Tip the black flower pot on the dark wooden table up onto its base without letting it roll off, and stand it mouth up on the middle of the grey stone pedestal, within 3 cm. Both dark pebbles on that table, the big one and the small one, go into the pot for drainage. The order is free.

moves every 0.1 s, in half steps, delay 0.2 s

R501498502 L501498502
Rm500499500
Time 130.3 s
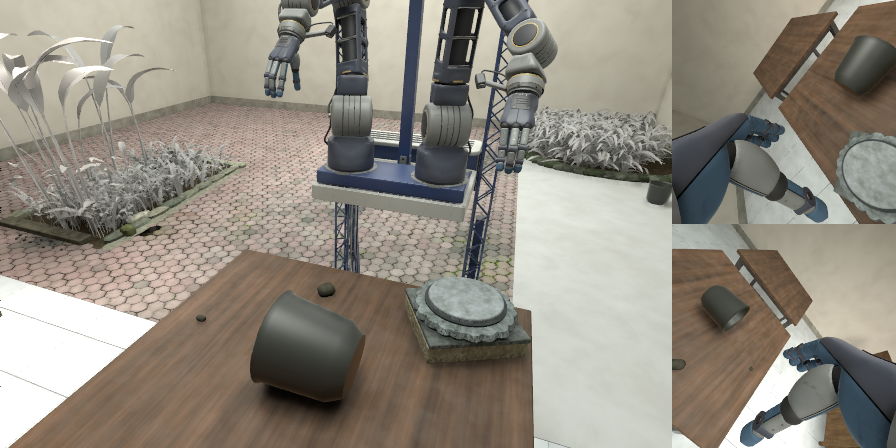C526 R472539510500600500465500407081t513490603i518589604m503590605r489590602e509486611 L580558445500600500536500593081t513510603i518411604m503411605r489410602e577475539

Ri498500500m500484499r500491501
Ri496500500m500463488r500464495
Ri496500500m501453468r502447473
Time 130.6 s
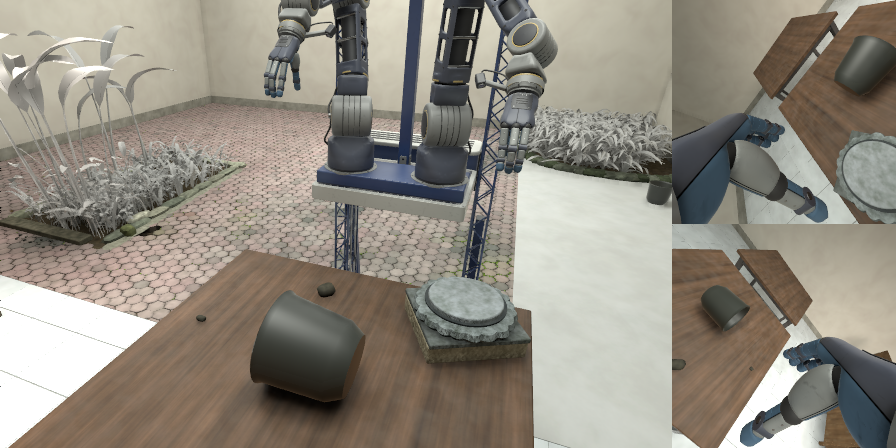C526 R472539510500600500465500406081t513490603i517589604m503585605r489588603e509486611 L580558445500600500536500593081t513510603i518411604m503411605r489410602e577475539

Ri497500500m502465463r502457456
Rm501485474r502481464
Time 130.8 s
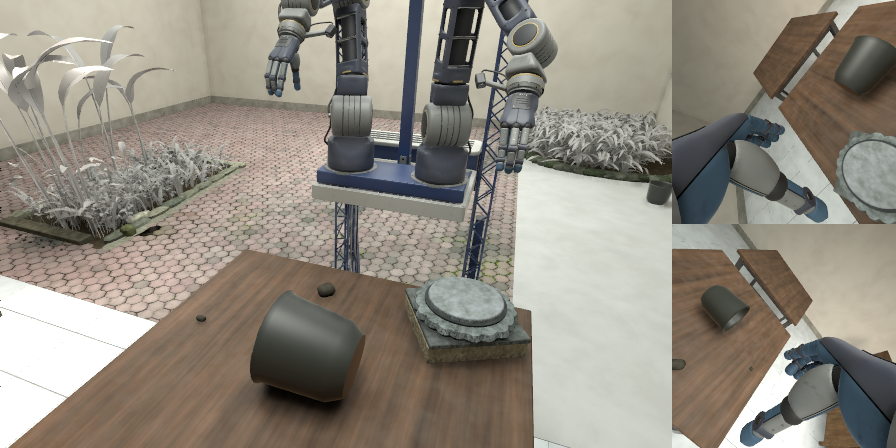C526 R472539510500600500465500406068t513490603i514589604m504552592r489553596e509486611 L580558445500600500536500593081t513510603i518411604m503411605r489410602e577475539

Rm501496489r501497482
Rm500499495r500499494
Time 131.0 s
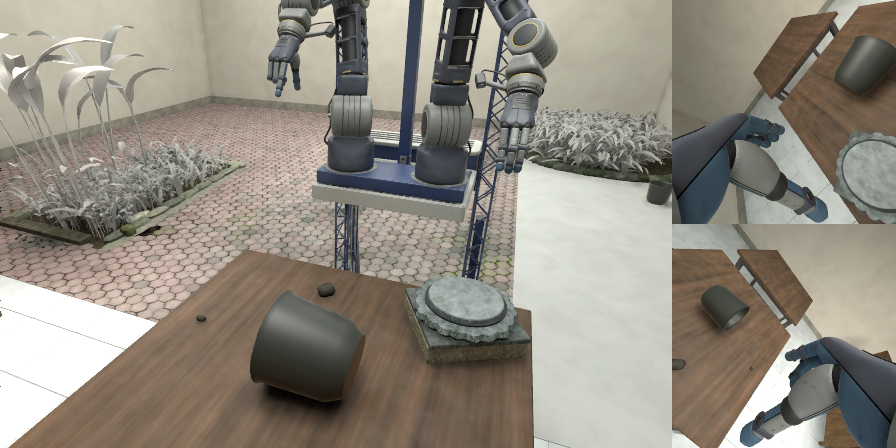C526 R472539510500600500465500406061t513490603i513589604m505537567r491533561e509486611 L580558445500600500536500593081t513510603i518411604m503411605r489410602e577475539

Rt500501500i500499500m500500496r500500495
R497508497502502499500t500508501i500491500 L505498502500498500500
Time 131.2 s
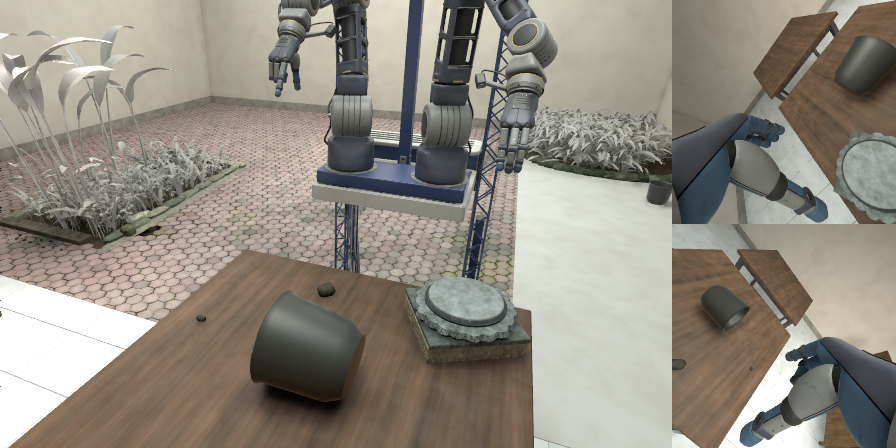C526 R472539510500600500465500406060t513489603i513589604m505536566r492533559e509486611 L580558445500600500536500593081t513510603i518411604m503411605r489410602e577475539

R491522488503506497500t500512496i500486493 L514498503500496500500
R481540478505512496500t500514490i500485487 L530498505500492500500
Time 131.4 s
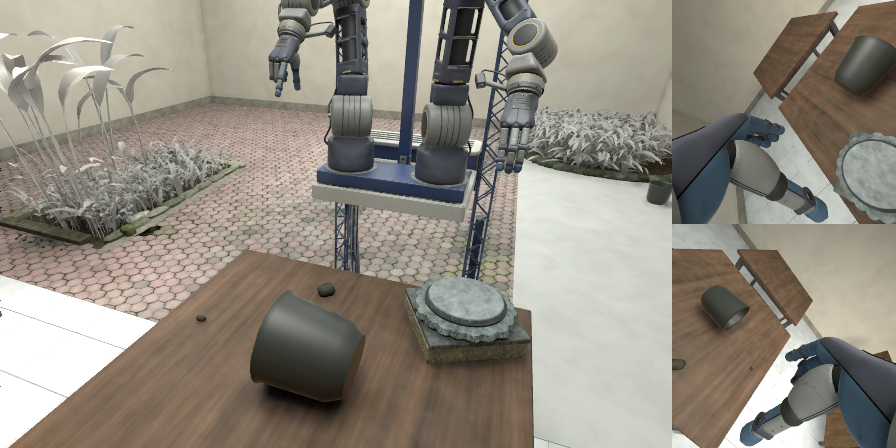C526 R472540510501600501464501407052t513494604i513582604m505537563r491533556e509485610 L580558445500600500535500594081t513510603i518411604m503411605r489410602e577475539

R472558466509518495500t500512487i500489488 L546500508500488500500
R465574455510520494500t500510490i500490493 L562500510500482500500
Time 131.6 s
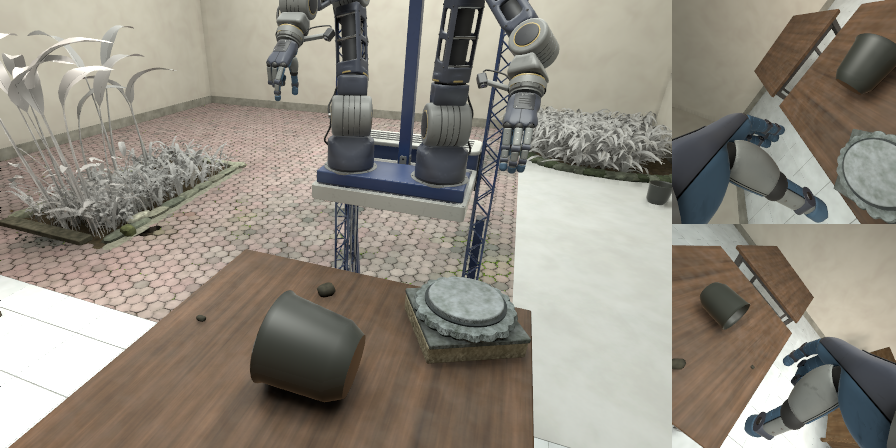C526 R470543508502600503461503408040t513502600i513573598m505537563r491533555e509483605 L583558445500600500533500595081t513510603i518411604m503411605r489410602e577475539

R461582451510520492500t501511495i501491498 L573498512500478500500
R460582451510518492500i501495500 L585498519500476500500
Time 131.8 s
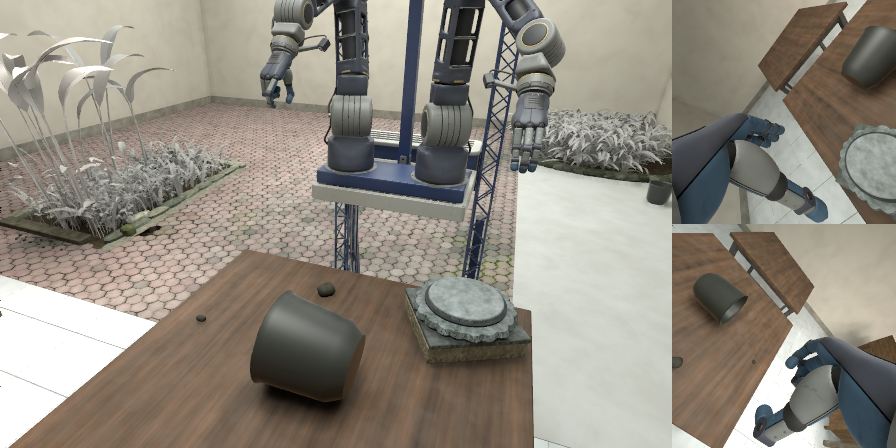C526 R467551503505600507454508412030t513509592i513567592m505537563r491533555e508479594 L589558446500600500527500596081t513510603i518411604m503411605r489410602e577475539

R460582451509516495500i500497500 L591498525500474500500
R461584451507514495500 L594498532500472500500
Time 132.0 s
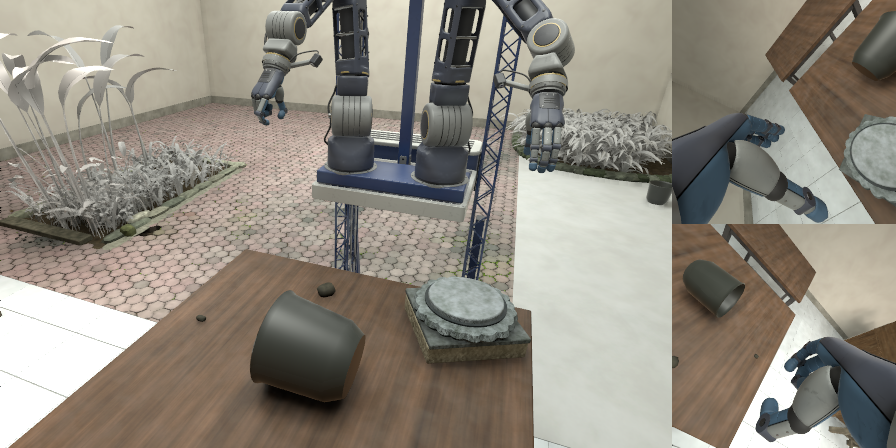C526 R462560498509599510448513415022t514515591i514562591m505537563r491533555e507476580 L598558447500600500518500598081t513510603i518411604m503411605r489410602e578475540

R461584451505512496500t500501500 L596498538500470500500
R460582451504512499500t499499500 L594500543499470498500
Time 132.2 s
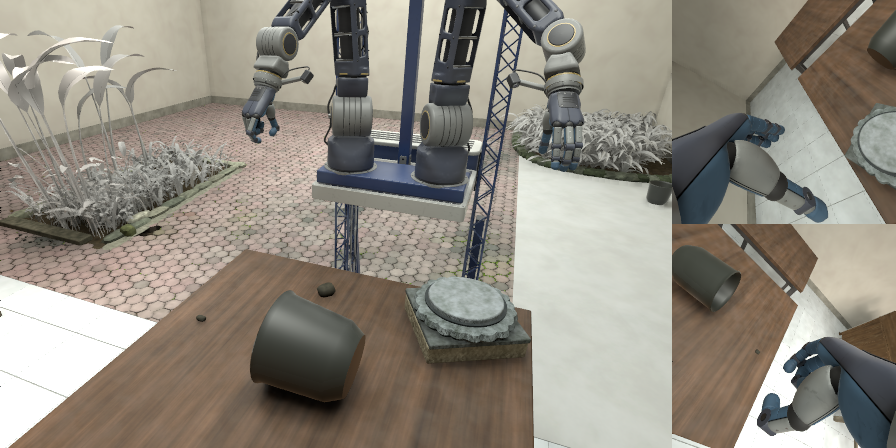C526 R458569492512599512444517419019t514517591i514561591m505537563r491533555e506475565 L608558450500600500508500600081t513510603i518411604m503411605r489410602e579475540

R460582451502510499500t500503499i501493498m500500498r500500499 L591500546499472498500
R460582451500508500500t500500499i500499500m500500499r500501500 L583498549500472500500
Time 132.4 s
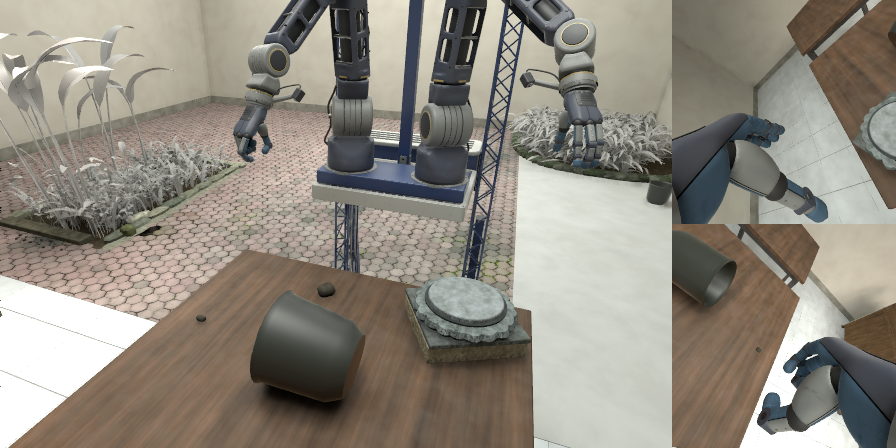C526 R454578487513598514441519421019t514517591i514561591m505537563r491533555e505477549 L618558455500600500497500600081t513510603i518411604m503411605r489410602e579475541

R462584452t500501500i500502501 L575498548500474500500
R462584452498502501500t500499500m500500501r500500501 L565498546500478500500
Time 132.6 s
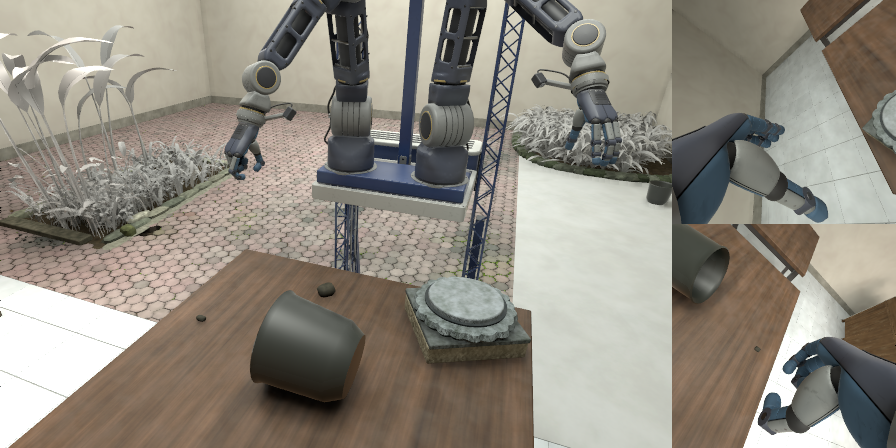C526 R450587482514598514439519423016t514519590i514557590m505537562r491534555e501481537 L627558459500600500486500599081t513510603i518411604m503411605r489410602e580475541

R462582452497502503500 L553498542500482500500
R462580452497500503500 L539498534500486500500
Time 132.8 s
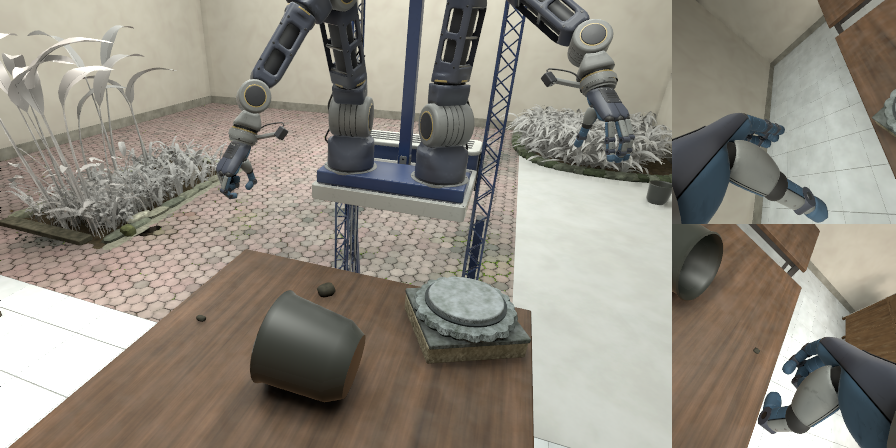C526 R446597476514598514438519424018t514518590i514561592m505537562r491534555e494486529 L634558464500600500478500598081t513510603i518411604m503411605r489410602e580475542

R464580452495496504500 L526498522500490500500
R461582451493494505500 L516500513
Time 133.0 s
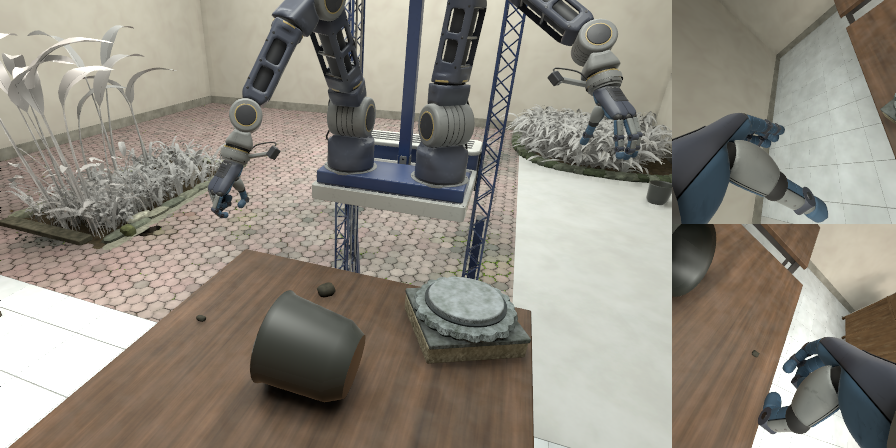C526 R441605471512598513438518424018t514518590i514561592m505537562r491534556e486492523 L638558468500600500473500596081t513510603i518411604m503411605r489410602e580475542

R462582452491494505500
R462582452490492508500
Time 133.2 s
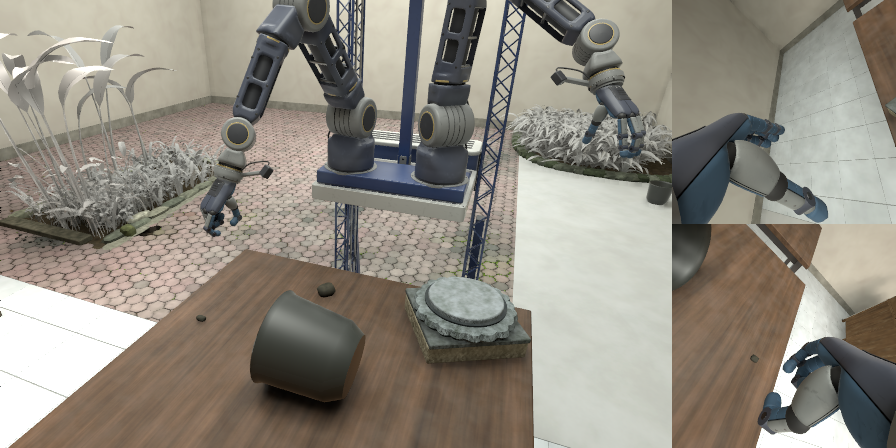C526 R437615466511599512439516422019t514518590i514561592m505537562r491534556e475498520 L640558469500600500471500596081t513510603i518411604m503411605r489410602e581475542

R462580452488490509500
R465578454488488509500
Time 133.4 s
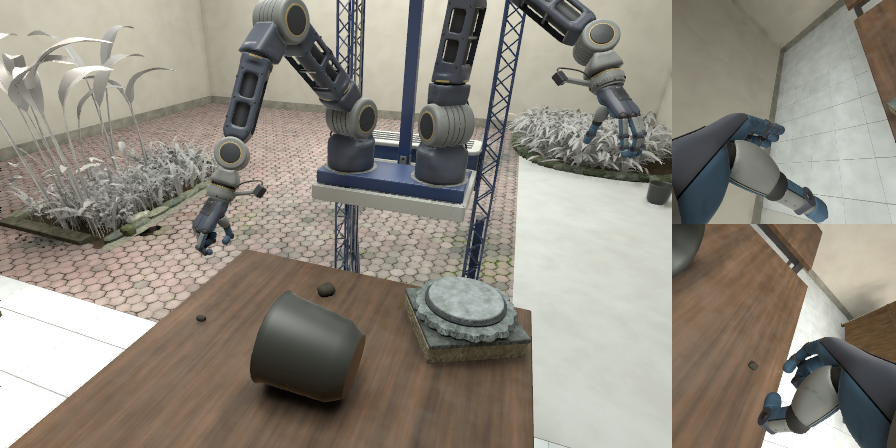C526 R432626459507599508442510419019t514518590i514561592m505537562r491534556e464507519 L640558469500600500471500596081t513510603i518411604m503411605r489410602e581475542

R466574457488486509500
R474560465490488508500
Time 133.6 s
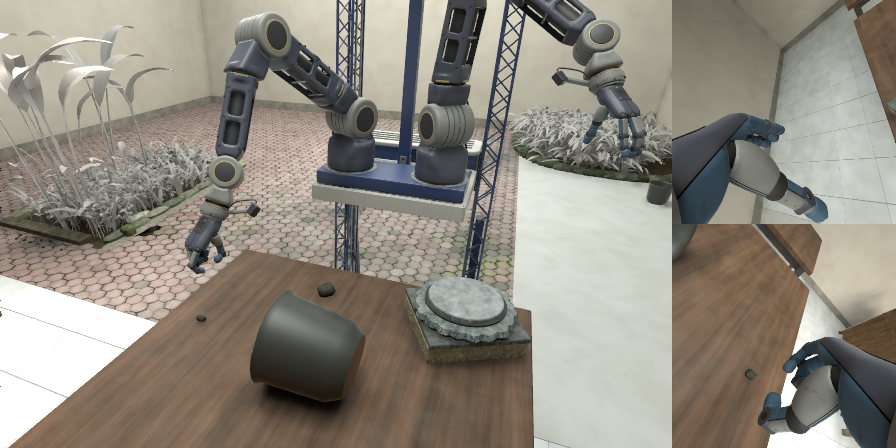C526 R429632455504600505444507417019t514518590i514561592m505537562r491534556e454516518 L640558469500600500471500596081t513510603i518411604m503411605r489410602e581475542

R482542477491492505500
R490522487
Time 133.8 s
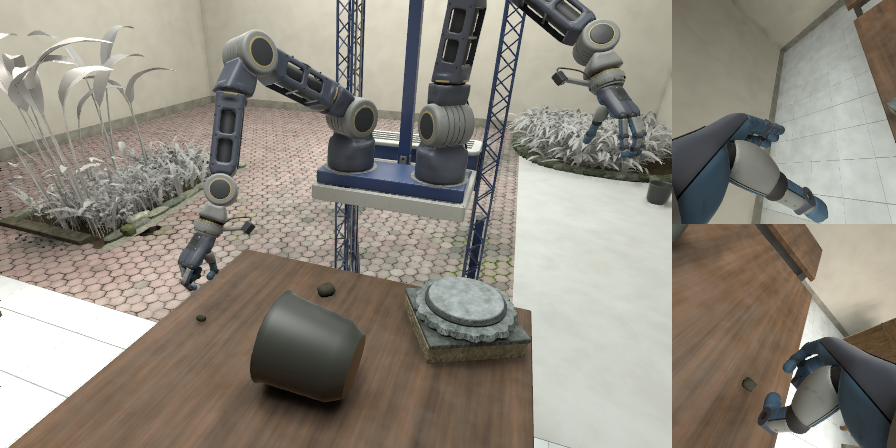C526 R425640450501600501449502414019t514518590i514561592m505537562r491534556e448525518 L640558469500600500471500596081t513510603i518411604m503411605r489410602e581475542

R496508495498498501500
hold
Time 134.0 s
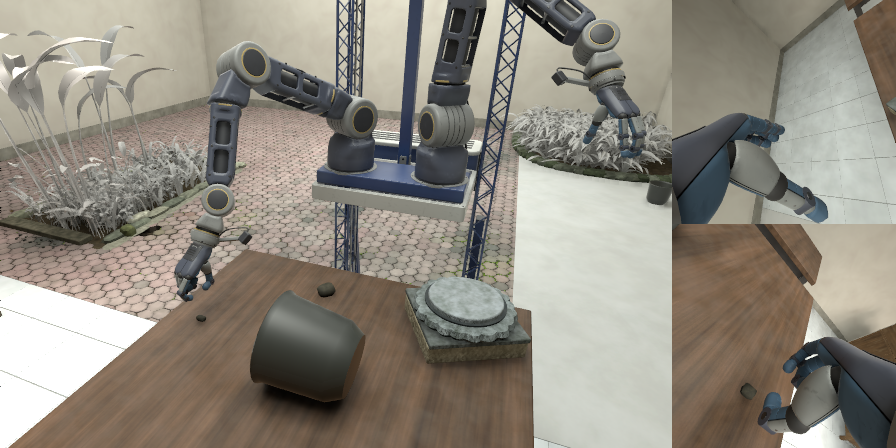C526 R424643449500600500449500414019t514518590i514561592m505537562r491534556e445529519 L640558469500600500471500596081t513510603i518411604m503411605r489410602e581475542

hold
hold
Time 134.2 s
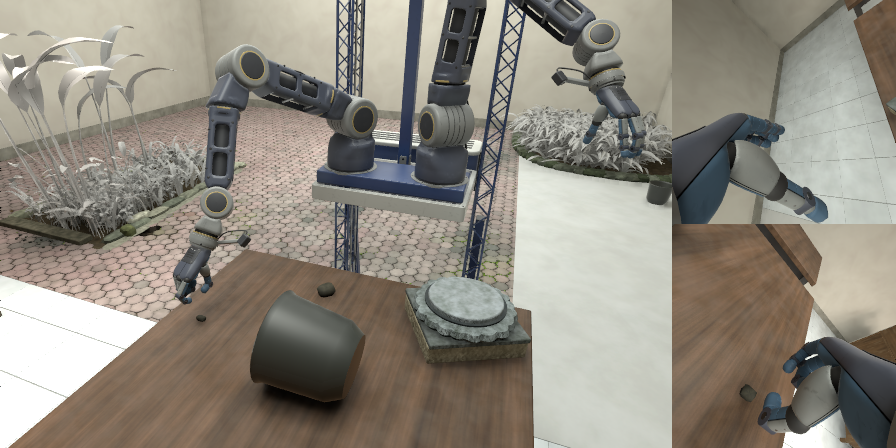C526 R424643449500600500450500413019t514518590i514561592m505537562r491534556e445529519 L640558469500600500471500596081t513510603i518411604m503411605r489410602e581475542

hold
R501496502
R501494504 L501496504
hold
L501498504
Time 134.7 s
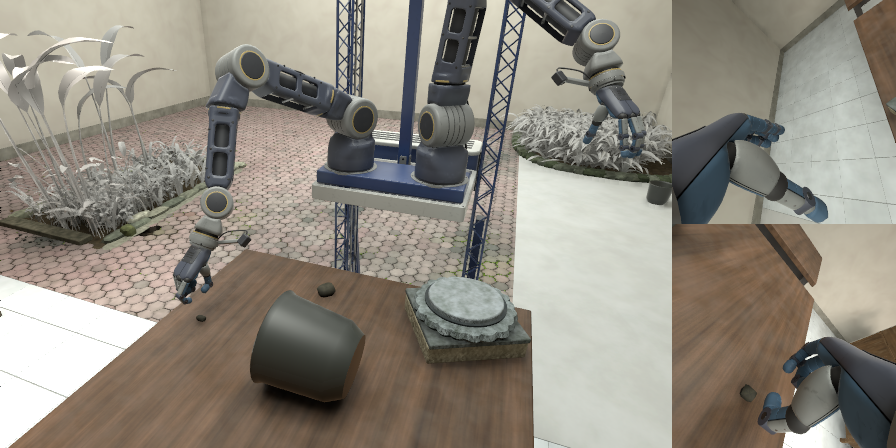C526 R424642449500600500450500413019t514518590i514561592m505537562r491534556e445529519 L640558469500600500471500596081t513510603i518411604m503411605r489410602e581475542

hold
hold
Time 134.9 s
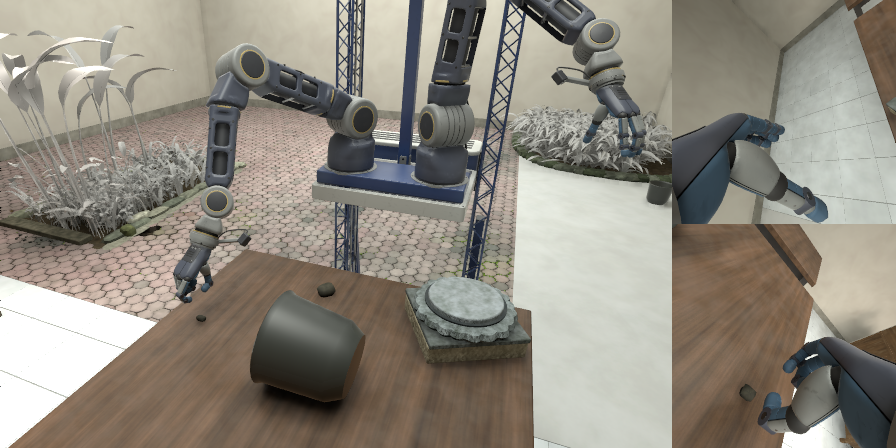C526 R424642449500600500450500413019t514518590i514561592m505537562r491534556e445529519 L640558469500600500471500596081t513510603i518411604m503411605r489410602e580475542

R501512502i500499499
R501528502t500504499i500495498m500500499r500500499
R498546501t500501501i500499500m501500500
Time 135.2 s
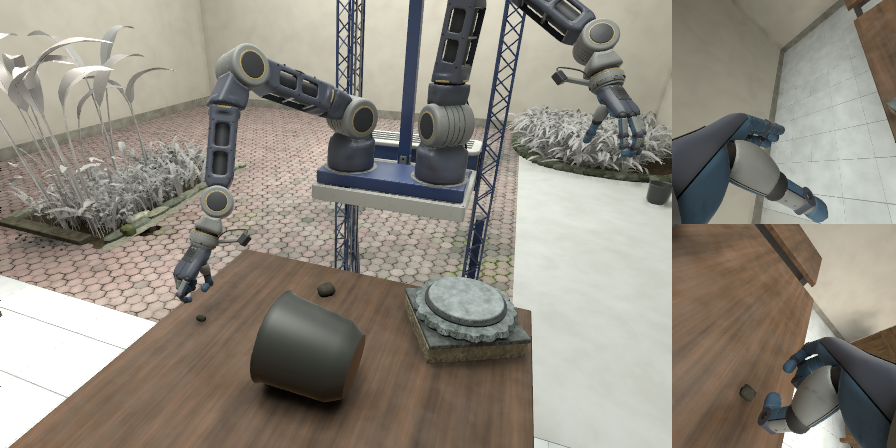C526 R424642449500600500450500413019t514518590i514561592m505537562r491534556e445530519 L640558469500600500471500596081t513510603i518411604m503411605r489410602e581475542

R498556501t501505499i501495499m500500499r500500499
R500552500t500499501i500501501m500500501r500500501
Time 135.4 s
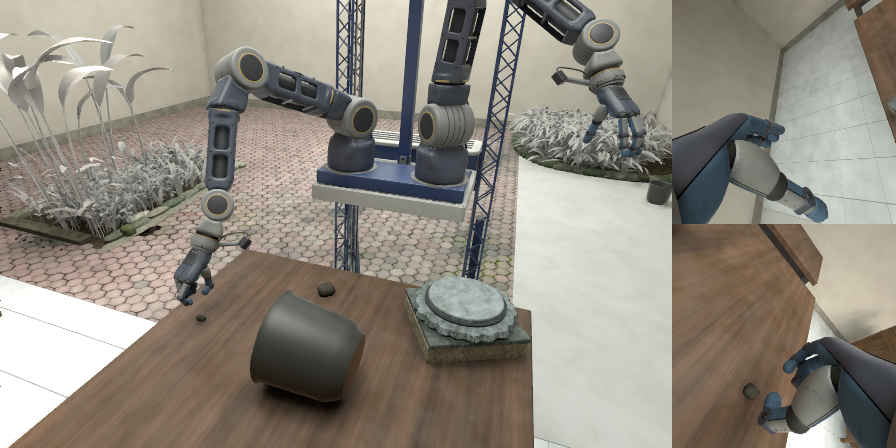C526 R424646449500600500450500413016t514519590i514559591m505537562r491534555e443534518 L640558469500600500471500596081t513510603i518411604m503411605r489410602e581475542

R500542500r500500501
R503534501
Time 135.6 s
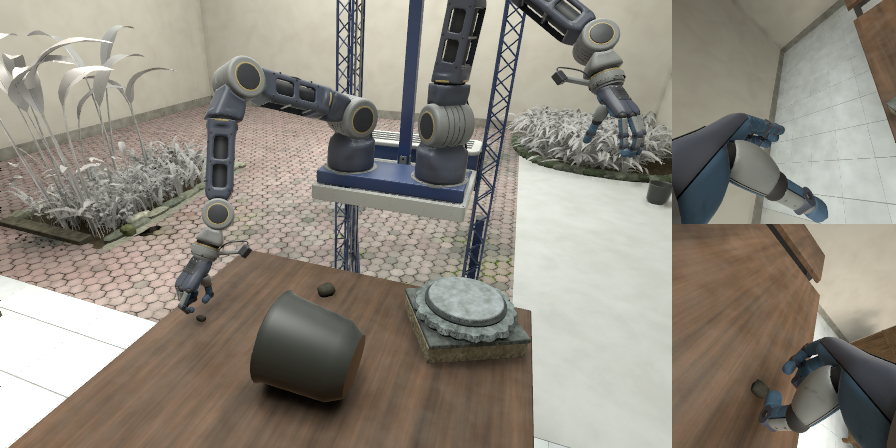C526 R424654449500600500450500414013t514521590i515557591m505537562r491534555e441539517 L640558469500600500471500596081t513510603i518411604m503411605r489410602e581475542

R501526502t500499500
R501514502
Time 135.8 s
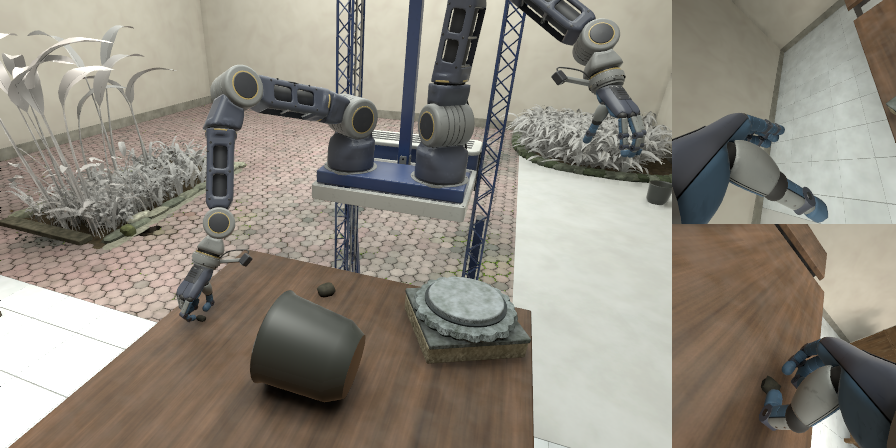C526 R424657449500600500450500413016t514519591i514559592m505537563r491534556e440543517 L640558469500600500471500596081t513510603i518411604m503411605r489410602e581475542

hold
Ri499502501
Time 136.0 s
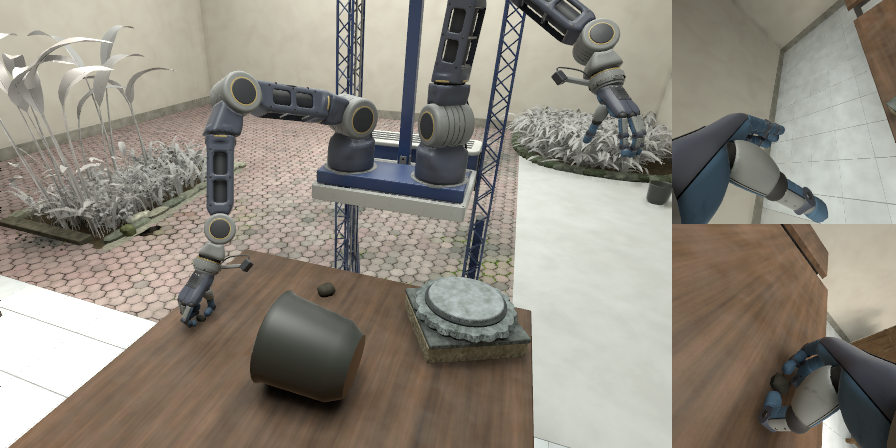C526 R424659449500600500450500414016t514519590i514558591m505537563r491534556e440544517 L640558469500600500471500596081t513510603i518411604m503411605r489410602e581475542

hold
Rt501505500i500497501
Ri500496501
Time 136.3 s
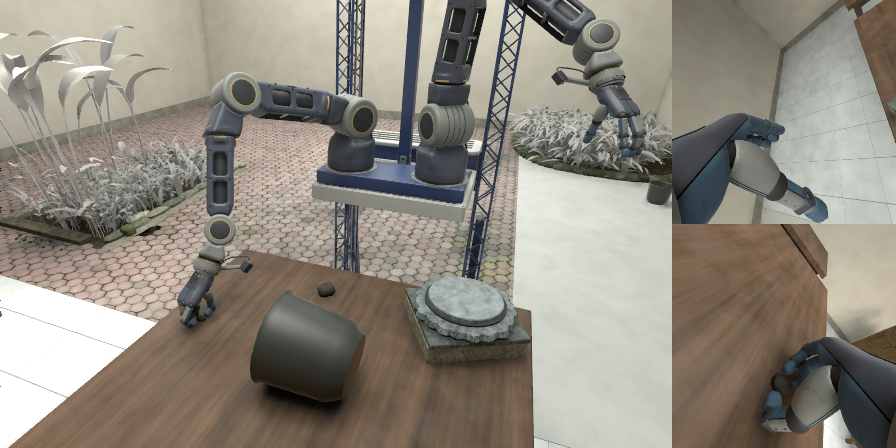C526 R424659449500600500450500413016t514519590i514558590m505537563r491534556e440544517 L640558469500600500471500596081t513510603i518411604m503411605r489410602e581475542

hold
Ri500496501
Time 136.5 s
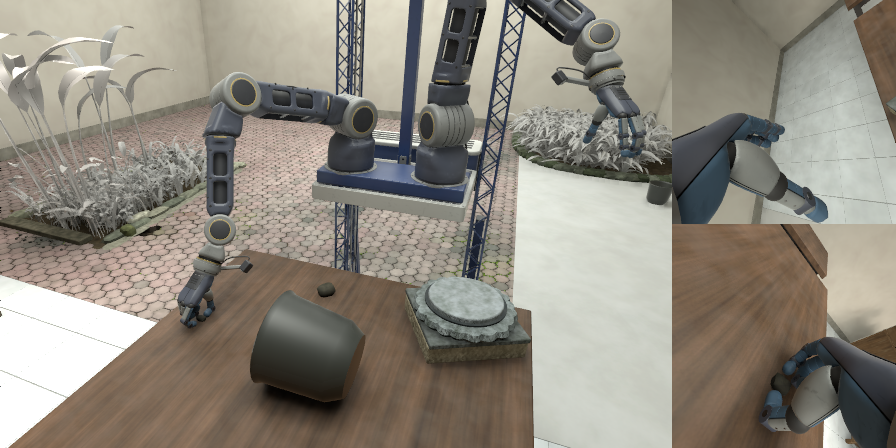C526 R424659449500600500450500414012t514522590i514557591m505537563r491534556e440545517 L640558469500600500471500596081t513510603i518411604m503411605r489410602e581475542

Rt500502501i500496501
Rt500502501i500496501
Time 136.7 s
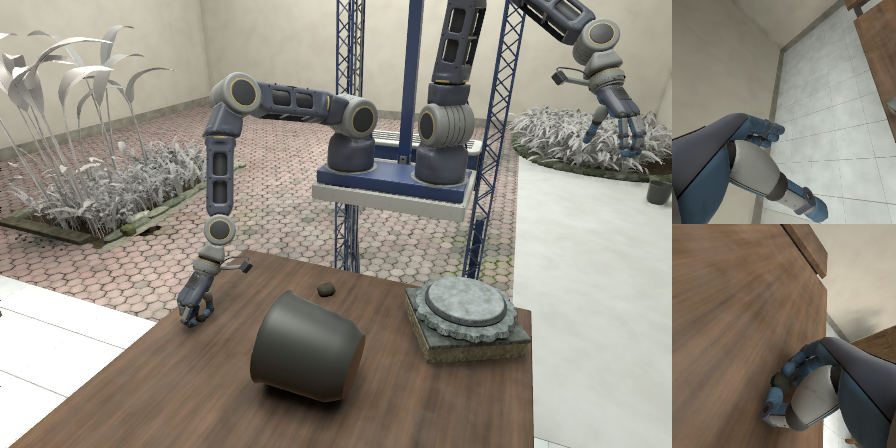C526 R424659449500600500450500414010t515523590i515555591m505537563r491534556e440545517 L640558469500600500471500596081t513510603i518411604m503411605r489410602e581475542

Rt500503501i500496501
Rt500503500i500496501
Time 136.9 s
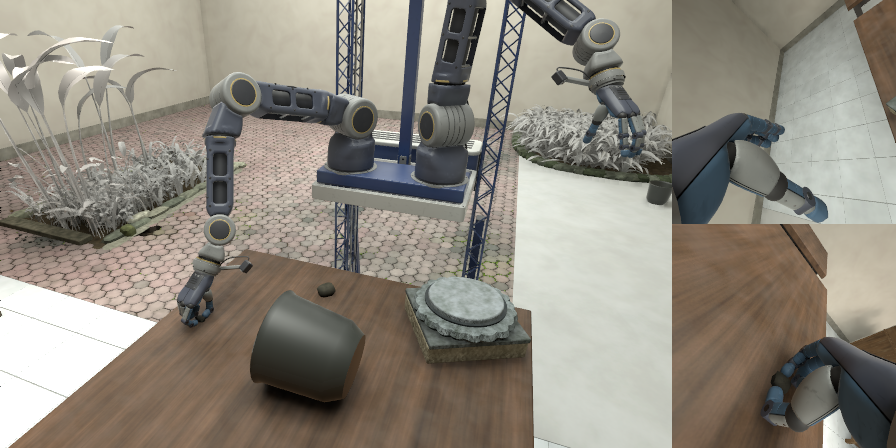C526 R424659449500600500450500414007t515524590i515552591m505537563r491534556e440544517 L640558469500600500471500596081t513510603i518411604m503411605r489410602e581475542

Rt499500500i500500501
Rt500501499i500499499m500500499r500500499
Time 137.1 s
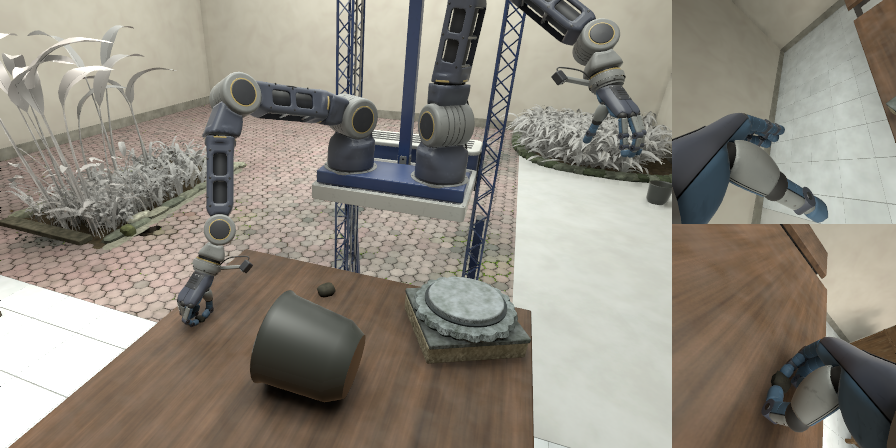C526 R424659449500600500450500414005t515526591i515551591m505537563r491534556e440544517 L640558469500600500471500596081t513510603i518411604m503411605r489410602e581475542

R503502503t500502499i500497499m500500497r500500497
R503486503
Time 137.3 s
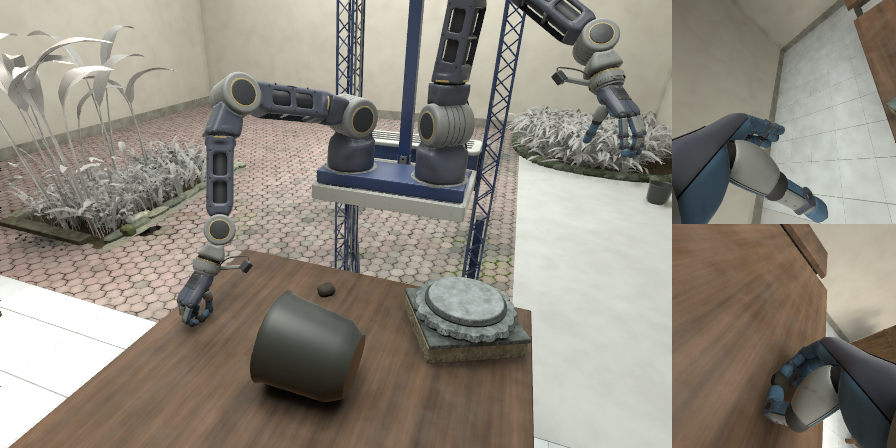C526 R424659449500600500450500414006t514525590i515551591m505537563r491534556e440544517 L640558469500600500471500596081t513510603i518411604m503411605r489410602e581475542

R505466502501498502500t501503499m500500497
R509444495499488503500t501504499i501496499m500500497r500500498
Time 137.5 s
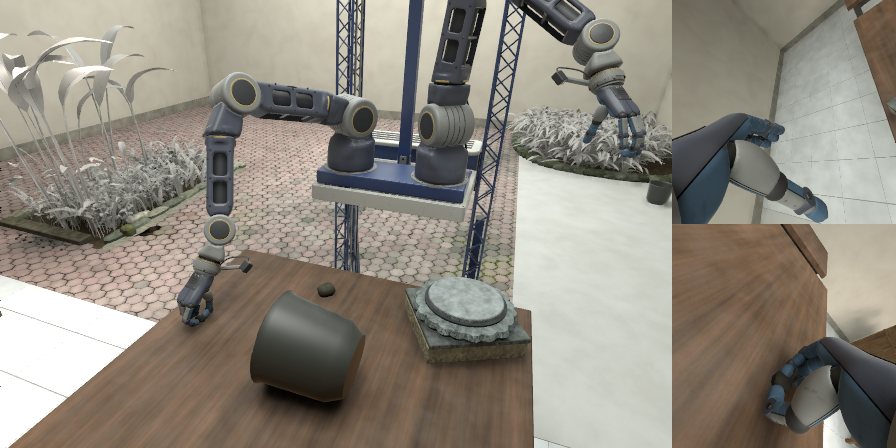C526 R424658449500600500450500413005t514526590i515550591m505537560r491534553e440544517 L640558469500600500471500596081t513510603i518411604m503411605r489410602e581475542

R518438486494480502500r500500498
R525454482492472501500m500500497r500500498
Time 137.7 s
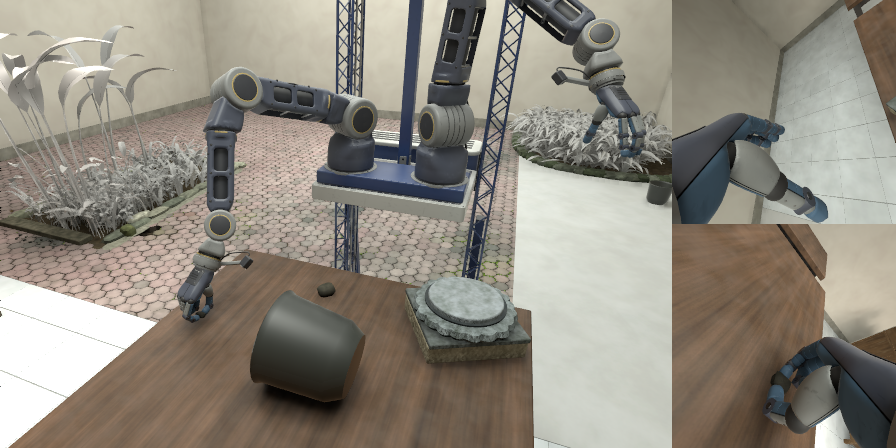C526 R425653448499600500453499412005t515526590i515550591m505537559r491534553e441539518 L640558469500600500471500596081t513510603i518411604m503411605r489410602e580475542

R531478479493466503500r500500498
R532494477493462503500t500504498m500500497r500500498
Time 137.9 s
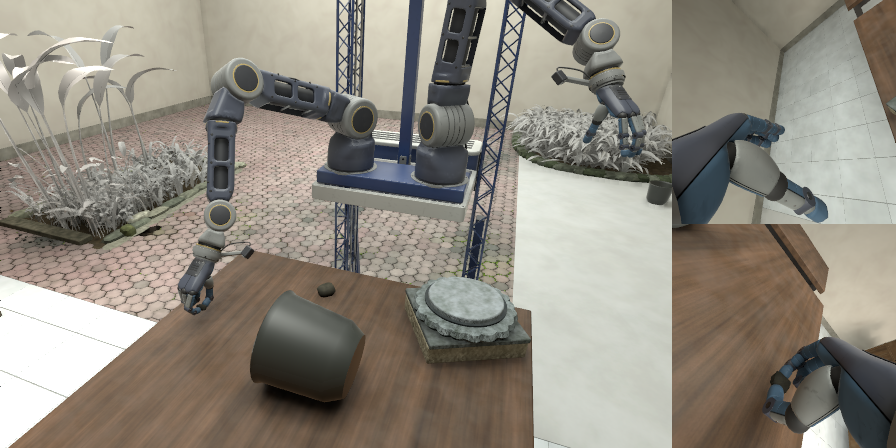C526 R428648446499600496465496407005t515526590i516549591m505537557r491534551e441536520 L640558469500600500471500596081t513510603i518411604m503411605r489410602e580475542

R531496475490462502500
R531496475490464502500
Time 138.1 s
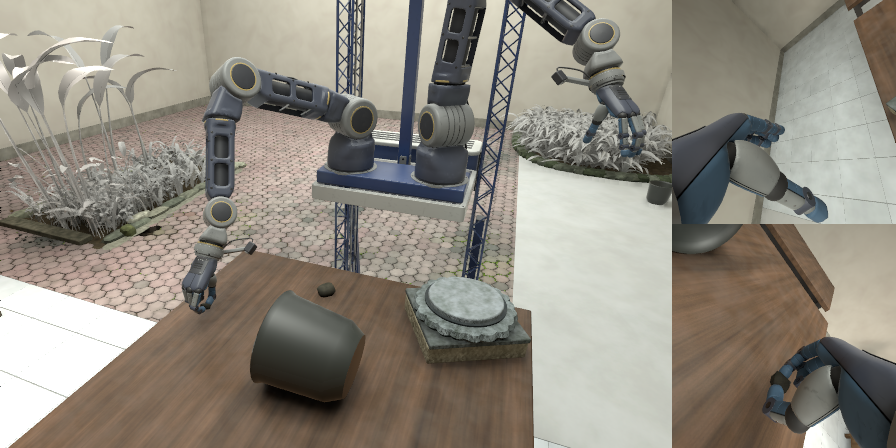C526 R431647443498600494475494403005t515526590i516549591m505537556r491534550e438538522 L640558469500600500471500596081t513510603i518411604m503411605r489410602e581475542

R532496477491464504500m500501499r500501499
R532498477491464504500
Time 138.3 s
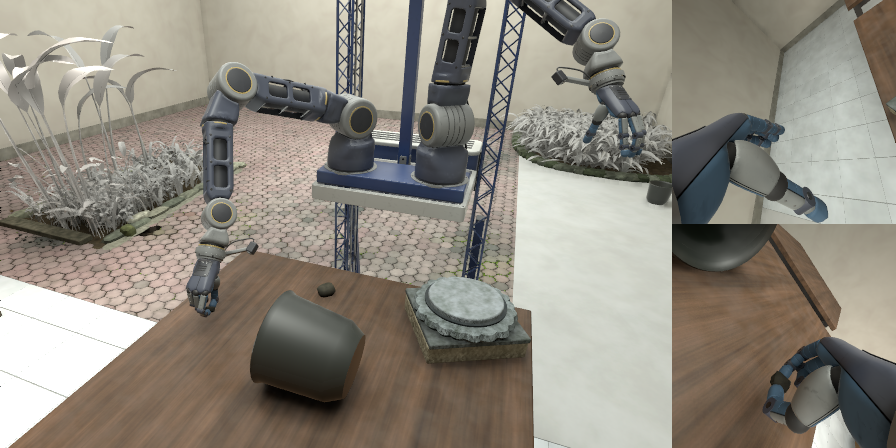C526 R434647441498600490488490401004t515526590i516549591m505537554r491534549e436542525 L640558469500600500471500596081t513510603i518411604m503411605r489410602e581475542

R531498475490464502500
R531498475490464502500
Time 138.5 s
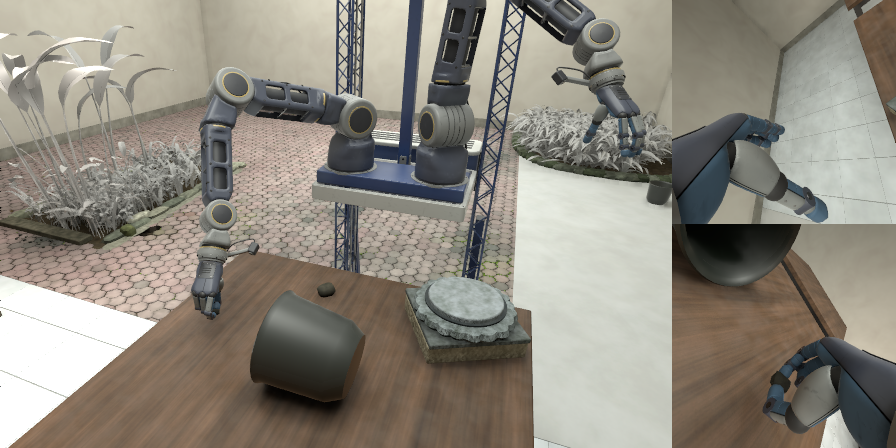C526 R438647437499599486505486401005t515526590i516549591m505538554r491535549e434546526 L640558469500600500471500596081t513510603i518411604m503411605r489410602e581475542

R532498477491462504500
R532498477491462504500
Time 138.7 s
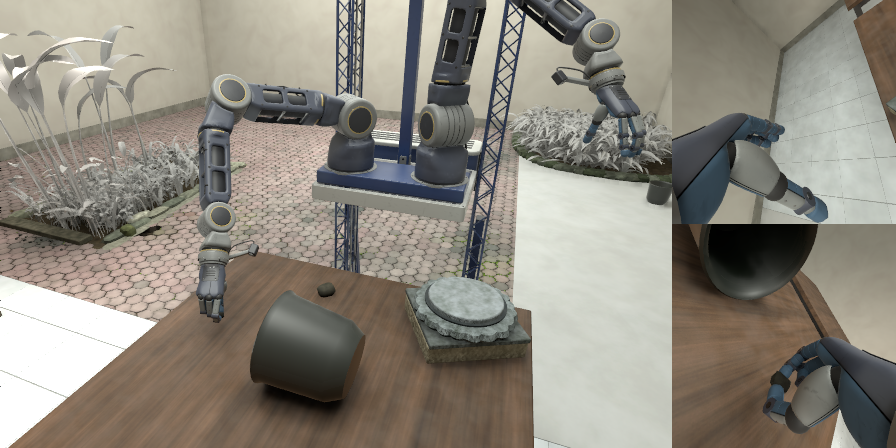C526 R442647434500598482518483403005t515526590i516549591m505538554r491535549e432551528 L640558469500600500471500596081t513510603i518411604m503411605r489410602e581475542

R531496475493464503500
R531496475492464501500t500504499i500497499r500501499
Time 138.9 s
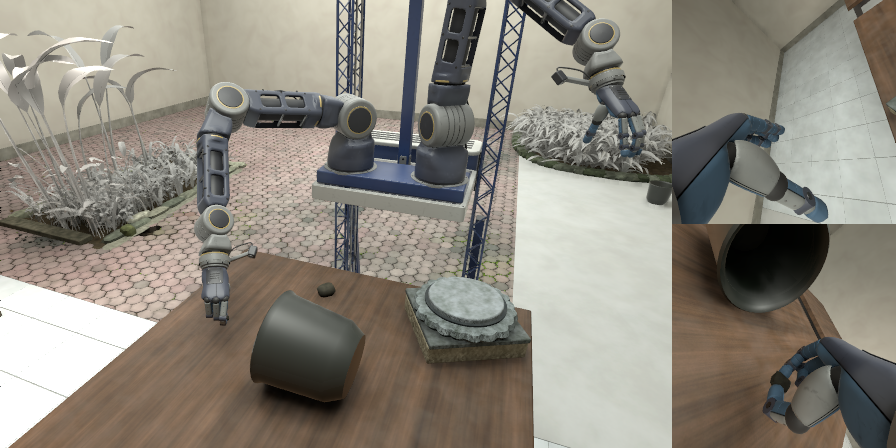C526 R445647431501598480532480407002t515528589i516547591m505538554r491535549e431556529 L640558469500600500471500596081t513510603i518411604m503411605r489410602e581475542

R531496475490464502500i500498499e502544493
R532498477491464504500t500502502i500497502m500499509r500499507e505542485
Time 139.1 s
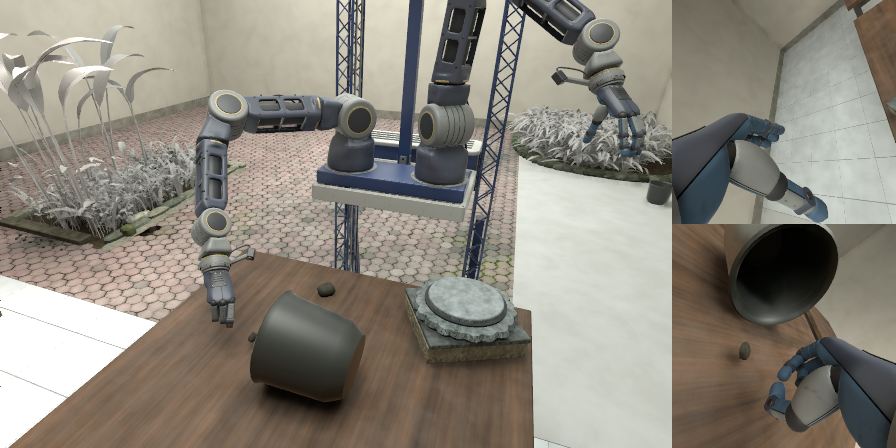C526 R447647429503597478541479411000t515530589i516546590m505538554r491535548e431560528 L640558469500600500471500596081t513510603i518411604m503411605r489410602e581475542

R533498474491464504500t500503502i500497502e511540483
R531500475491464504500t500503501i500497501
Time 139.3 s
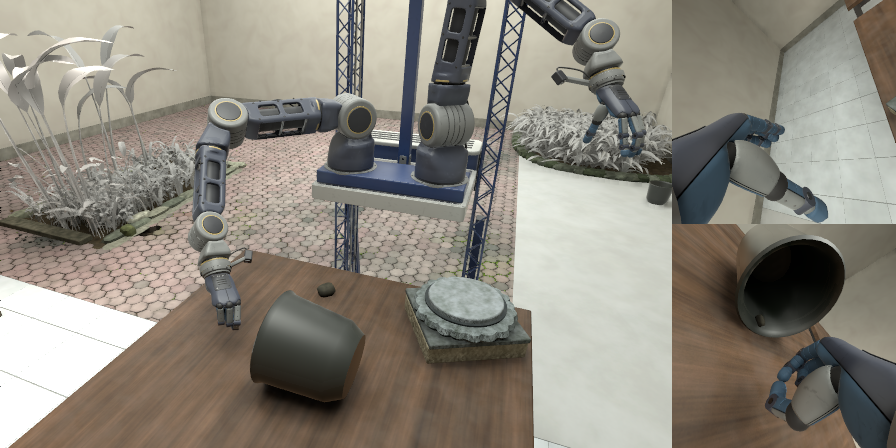C526 R452647426505597474556476420000t515531590i516544591m505536558r492534552e431565527 L640558469500600500471500596081t513510603i518411604m503411605r489410602e581475542

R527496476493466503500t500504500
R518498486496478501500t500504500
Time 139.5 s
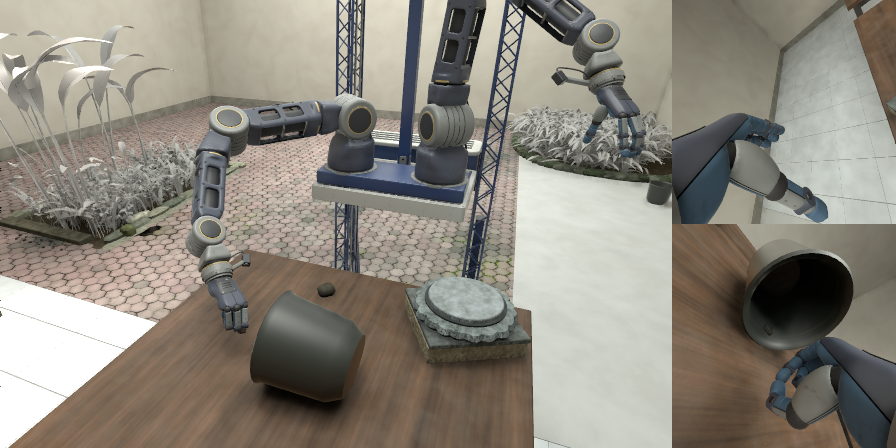C526 R454647423507596472563474427000t515532591i516543592m505536562r492534555e432569525 L640558469500600500471500596081t513510603i518411604m503411605r489410602e581475542

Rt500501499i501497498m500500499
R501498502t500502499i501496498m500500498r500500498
